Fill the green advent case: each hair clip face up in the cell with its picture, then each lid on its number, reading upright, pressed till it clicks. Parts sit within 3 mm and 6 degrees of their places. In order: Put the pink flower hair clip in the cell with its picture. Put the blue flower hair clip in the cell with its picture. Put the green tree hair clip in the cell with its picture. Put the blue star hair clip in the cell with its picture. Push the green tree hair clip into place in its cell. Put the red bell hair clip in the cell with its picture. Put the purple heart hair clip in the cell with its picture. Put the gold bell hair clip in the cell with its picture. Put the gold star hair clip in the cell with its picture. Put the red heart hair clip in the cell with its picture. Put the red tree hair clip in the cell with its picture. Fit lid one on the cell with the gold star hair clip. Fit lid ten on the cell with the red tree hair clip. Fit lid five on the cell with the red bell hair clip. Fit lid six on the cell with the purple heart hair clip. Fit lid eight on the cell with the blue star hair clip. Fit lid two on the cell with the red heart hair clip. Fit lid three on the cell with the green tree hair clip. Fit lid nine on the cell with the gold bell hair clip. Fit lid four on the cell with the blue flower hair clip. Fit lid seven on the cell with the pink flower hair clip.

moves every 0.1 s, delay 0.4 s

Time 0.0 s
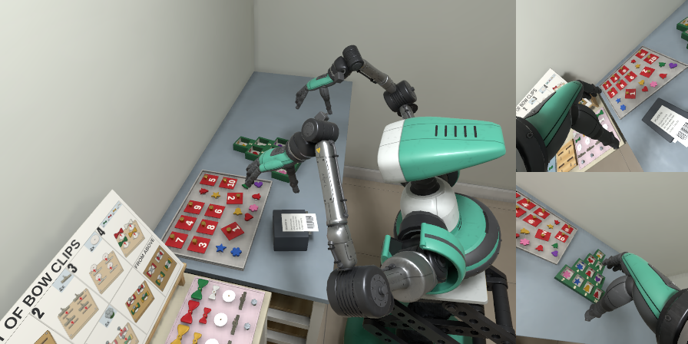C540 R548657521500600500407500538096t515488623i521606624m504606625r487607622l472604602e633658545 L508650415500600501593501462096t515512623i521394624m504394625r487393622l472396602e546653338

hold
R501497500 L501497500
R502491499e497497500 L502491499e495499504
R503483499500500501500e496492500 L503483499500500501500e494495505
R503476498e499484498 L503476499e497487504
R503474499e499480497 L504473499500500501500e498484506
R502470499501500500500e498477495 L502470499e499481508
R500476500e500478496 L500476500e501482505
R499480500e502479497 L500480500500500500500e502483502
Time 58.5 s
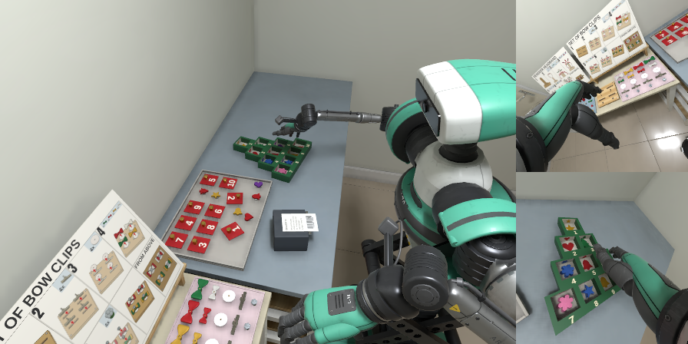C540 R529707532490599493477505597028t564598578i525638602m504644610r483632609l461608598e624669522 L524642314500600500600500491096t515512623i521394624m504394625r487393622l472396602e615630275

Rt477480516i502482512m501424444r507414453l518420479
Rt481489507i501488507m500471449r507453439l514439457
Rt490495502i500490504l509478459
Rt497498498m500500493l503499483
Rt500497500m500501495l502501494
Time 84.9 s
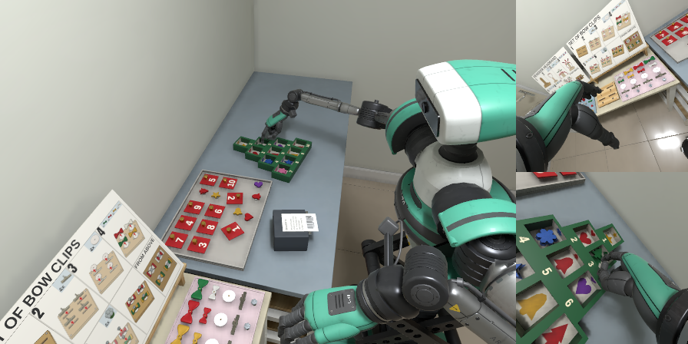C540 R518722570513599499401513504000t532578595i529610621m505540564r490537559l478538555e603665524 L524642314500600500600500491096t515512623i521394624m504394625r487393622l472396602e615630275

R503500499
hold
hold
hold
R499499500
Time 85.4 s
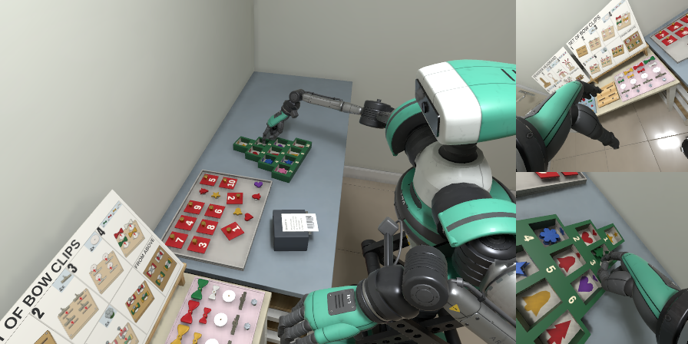C540 R519722569513599499401513504000t532578595i529610621m505540564r490537559l478538555e606665524 L524642314500600500600500491096t515512623i521394624m504394625r487393622l472396602e615630275

R499497500
R500494500
R500491500
R500490500
R500490500
R500491500
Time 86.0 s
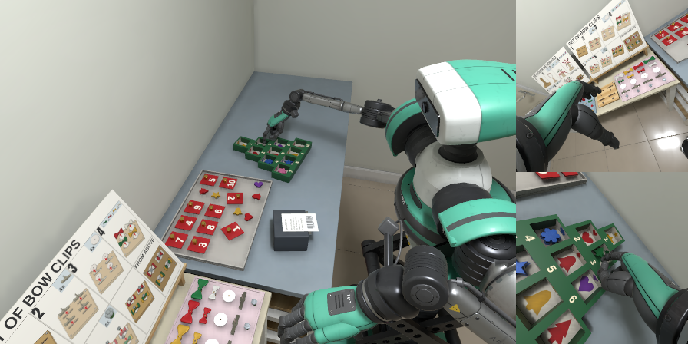C540 R519722569513599499401513504000t532578595i529610621m505540564r490537559l478538555e606665524 L524642314500600500600500491096t515512623i521394624m504394625r487393622l472396602e615630275

R500494500
hold
hold
hold
R498500501500499501500
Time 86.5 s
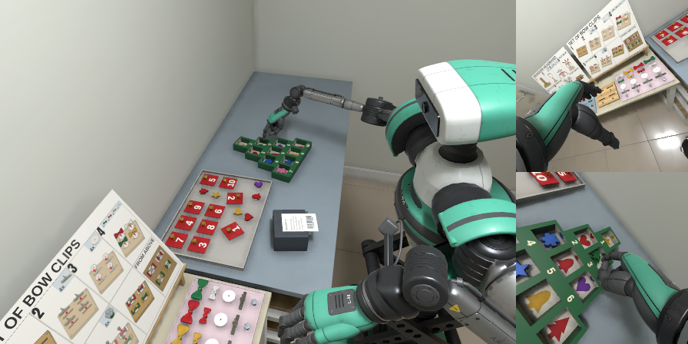C540 R519717569513599499401513504000t532578595i529610621m505540564r490537559l478538555e607663525 L524642314500600500600500491096t515512623i521394624m504394625r487393622l472396602e615630275

R495500502
R494502502
R495504503
R497506502
R499507500
R500509500
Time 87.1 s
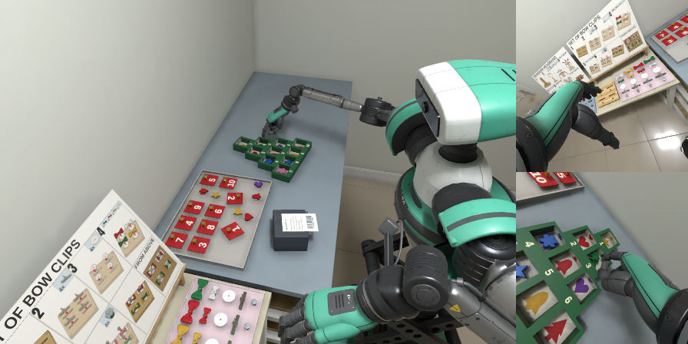C540 R518717569512599499401512503000t532578595i529610621m505540564r490537559l478538555e605663525 L524642314500600500600500491096t515512623i521394624m504394625r487393622l472396602e615630275

R500509500
R500507500
R501505500
R502503499
R502500499
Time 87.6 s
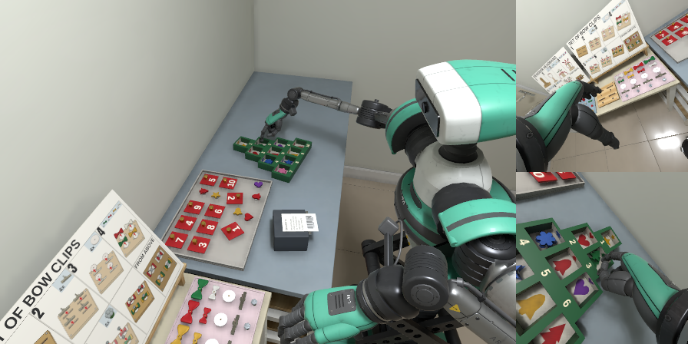C540 R517721570512599499401512503000t532578595i529610621m505540564r490537559l478538555e603665524 L524642314500600500600500491096t515512623i521394624m504394625r487393622l472396602e615630275

R503499499
R503499499
R503500498
R503499499
R503499499
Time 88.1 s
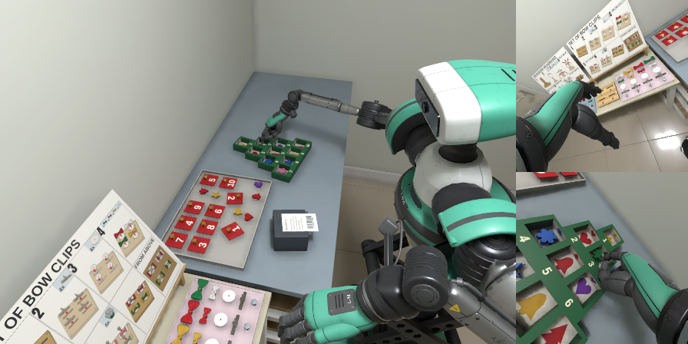C540 R517722570512599499401512503000t532578595i529610621m505540564r490537559l478538555e603665524 L524642314500600500600500491096t515512623i521394624m504394625r487393622l472396602e615630275

R503499499
R503500498
R503500498
hold
R501500500
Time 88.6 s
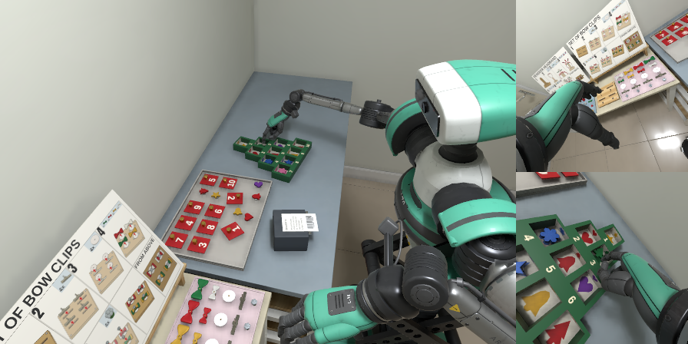C540 R519722569512599499401512503000t532578595i529610621m505540564r490537559l478538555e605665524 L524642314500600500600500491096t515512623i521394624m504394625r487393622l472396602e615630275

hold
R499499501
R499497500
R500494500
R500492500
R500490500
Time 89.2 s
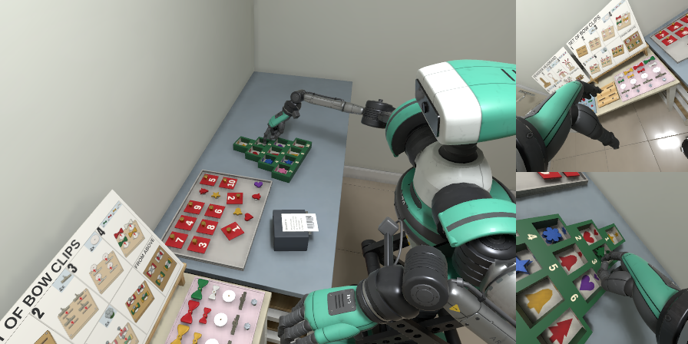C540 R520722568512599499401512503000t532578595i529610621m505540564r490537559l478538555e607665524 L524642314500600500600500491096t515512623i521394624m504394625r487393622l472396602e615630275

R500489500
R500490500
R500494500
hold
hold
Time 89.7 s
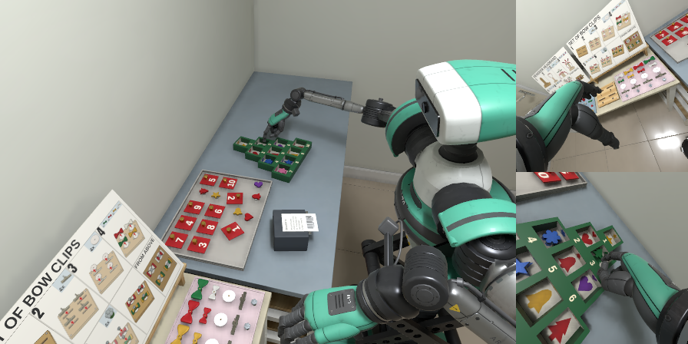C540 R520719568512599499401512503000t532578595i529610621m505540564r490537559l478538555e607664525 L524642314500600500600500491096t515512623i521394624m504394625r487393622l472396602e615630275

hold
R497500502
R495500503
R493502503500501499500
R494504503
R496505502
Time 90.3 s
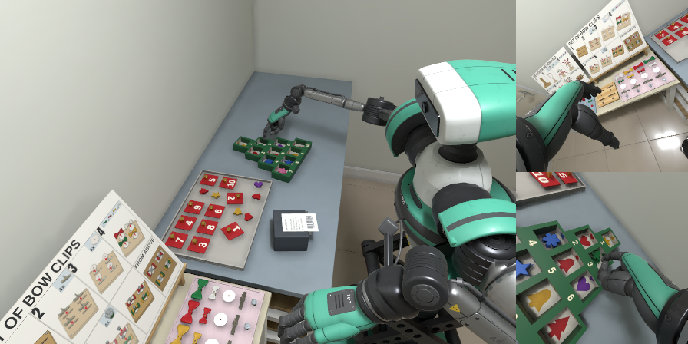C540 R520717569512599499401512503000t532578595i529610621m505540564r490537559l478538555e608663525 L524642314500600500600500491096t515512623i521394624m504394625r487393622l472396602e615630275

R499508500
R500510499
R500509500
R500506500
R500504500
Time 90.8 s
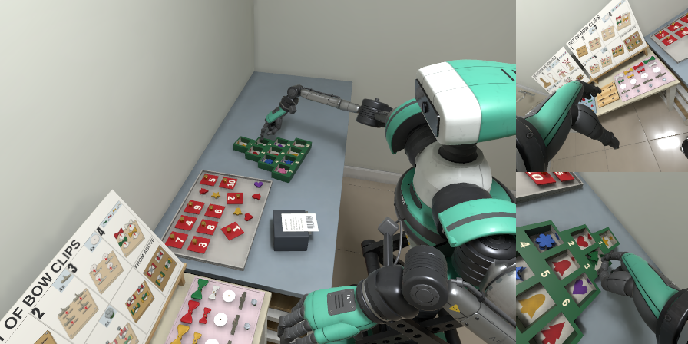C540 R517718570513599498401513504000t532578595i529610621m505540564r490537559l478538555e603664524 L524642314500600500600500491096t515512623i521394624m504394625r487393622l472396602e615630275

R501502499
R503501499
R504500499
R503499498
R503499498
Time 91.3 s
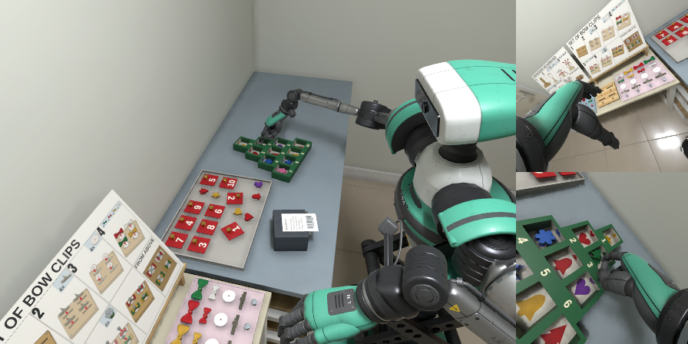C540 R517722570513599499401513504000t532578595i529610621m505540564r490537559l478538555e602665523 L524642314500600500600500491096t515512623i521394624m504394625r487393622l472396602e615630275

R503499499
R503500499e505496502
R503500499
R504500498
R504500498
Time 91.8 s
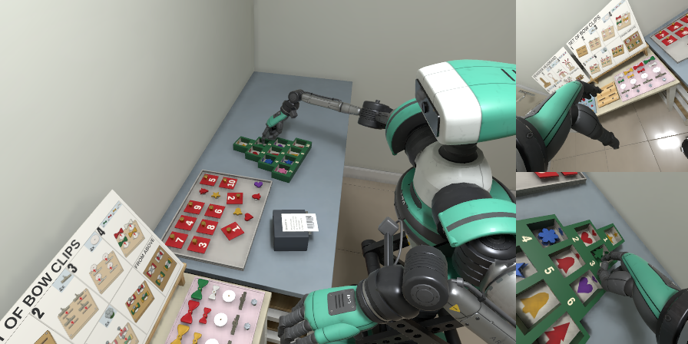C540 R518723569513599499401513504000t532578595i529610621m505540564r490537559l478538555e604665524 L524642314500600500600500491096t515512623i521394624m504394625r487393622l472396602e615630275

R502499499
hold
hold
R499500501
R499497501
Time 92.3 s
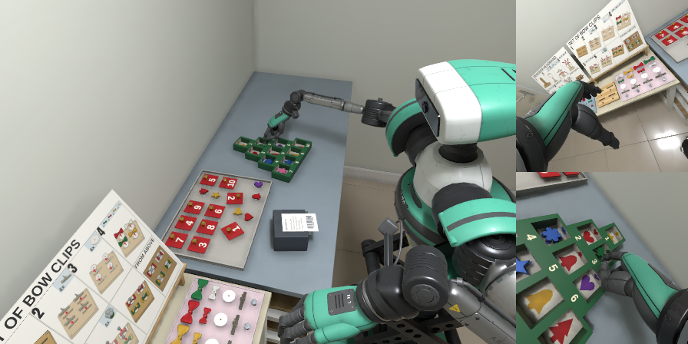C540 R520723568513599499401513504000t532578595i529610621m505540564r490537559l478538555e607664525 L524642314500600500600500491096t515512623i521394624m504394625r487393622l472396602e615630275

R500494500
R500491500
R500491500
R500490500
R500491500
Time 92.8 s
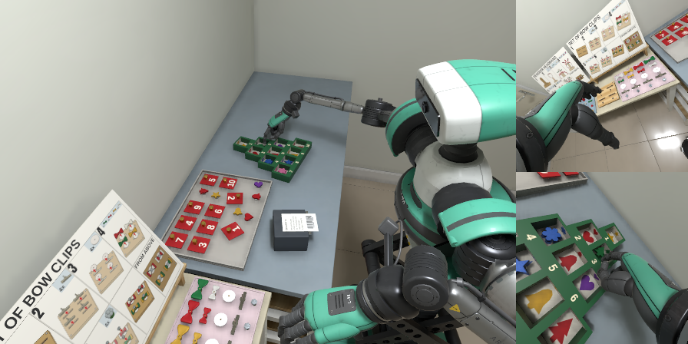C540 R520722568513599499401513504000t532578595i529610621m505540564r490537559l478538555e607664525 L524642314500600500600500491096t515512623i521394624m504394625r487393622l472396602e615630275

R500493500
hold
hold
hold
R497501501
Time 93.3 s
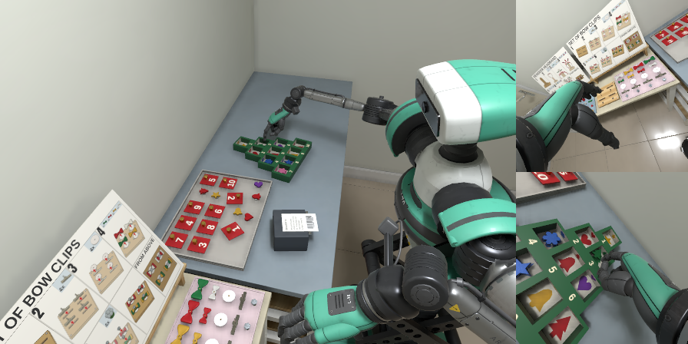C540 R520718568513599499401513504000t532578595i529610621m505540564r490537559l478538555e608662526 L524642314500600500600500491096t515512623i521394624m504394625r487393622l472396602e615630275

R494501503
R492501503
R493503503500499500500
R496506502
R499508501
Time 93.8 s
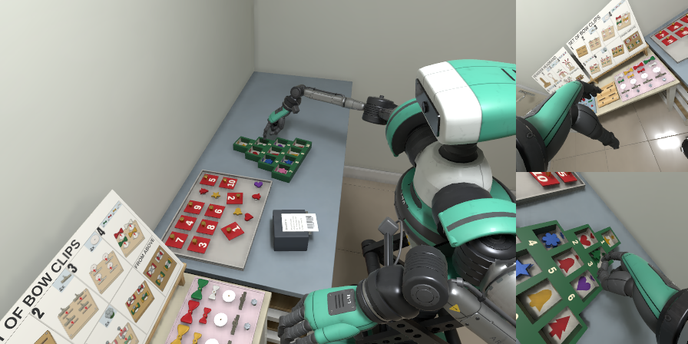C540 R520717569513599499401513504000t532578595i529610621m505540564r490537559l478538555e607662526 L524642314500600500600500491096t515512623i521394624m504394625r487393622l472396602e615630275

R500509500
R500509499
R500507499
R500504500
R501502500
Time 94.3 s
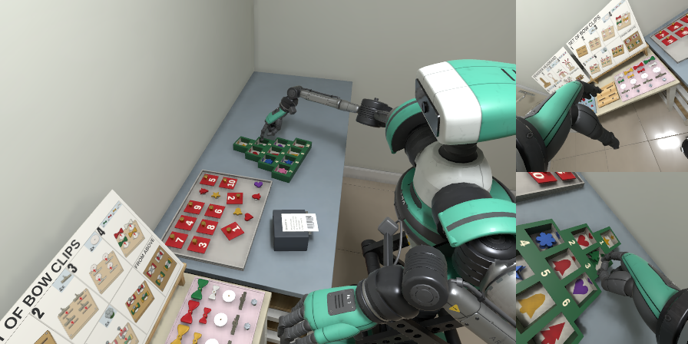C540 R517719570513599499401513503000t532578595i529610621m505540564r490537559l478538555e602664524 L524642314500600500600500491096t515512623i521394624m504394625r487393622l472396602e615630275

R502500499
R503499499
R504499499
R503499499
R503500498
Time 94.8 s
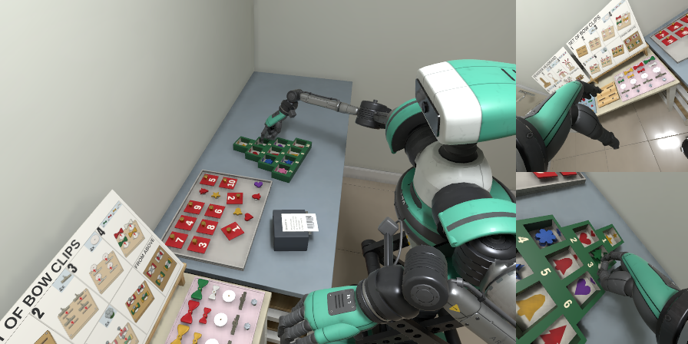C540 R517723570513599499401513504000t532578595i529610621m505540564r490537559l478538555e602665524 L524642314500600500600500491096t515512623i521394624m504394625r487393622l472396602e615630275

R503500498
R503500498
R503499499
R503500499
hold
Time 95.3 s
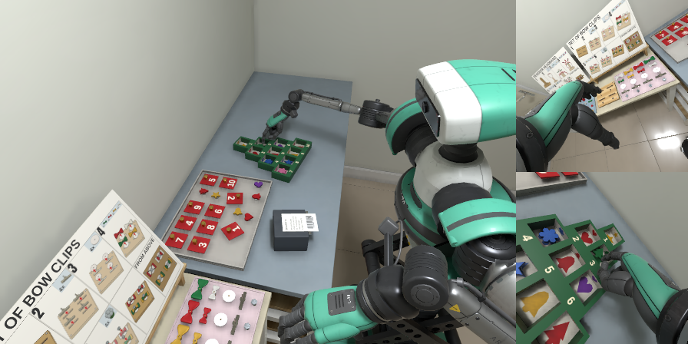C540 R518723569513599499401513504000t532578595i529610621m505540564r490537559l478538555e604664524 L524642314500600500600500491096t515512623i521394624m504394625r487393622l472396602e615630275

hold
R500499500
hold
R500497500
R500494500
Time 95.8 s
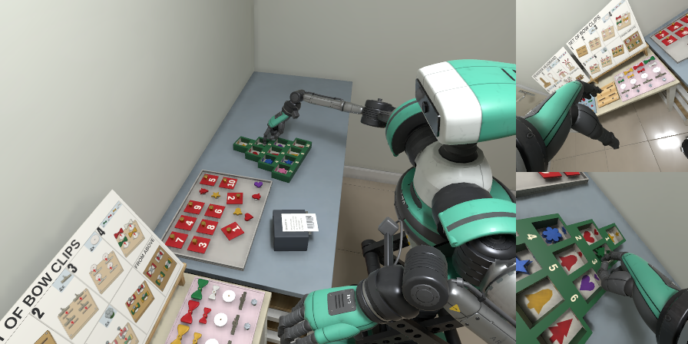C540 R520723568513599499401513503000t532578595i529610621m505540564r490537559l478538555e606664525 L524642314500600500600500491096t515512623i521394624m504394625r487393622l472396602e615630275

R500491501
R500490501
R499490500
R500491500
R500494500
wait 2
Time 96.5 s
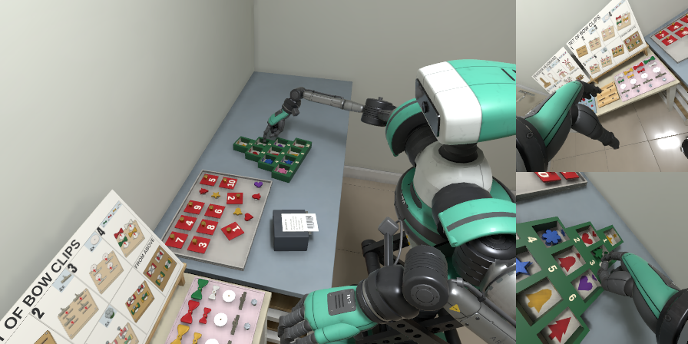C540 R520719569513599499401513503000t532578595i529610621m505540564r490537559l478538555e607663525 L524642314500600500600500491096t515512623i521394624m504394625r487393622l472396602e615630275

hold
R497500501
R495500502
R493501503500501501500
R494503503
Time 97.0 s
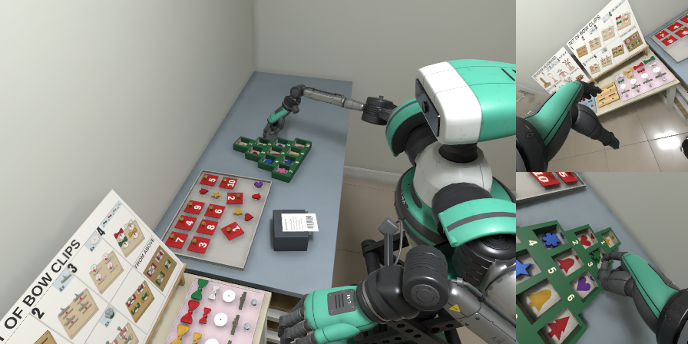C540 R520717569513599499401513503000t532578595i529610621m505540564r490537559l478538555e607662526 L524642314500600500600500491096t515512623i521394624m504394625r487393622l472396602e615630275

R496506502
R499508500
R500509500
R500509500
R500507500
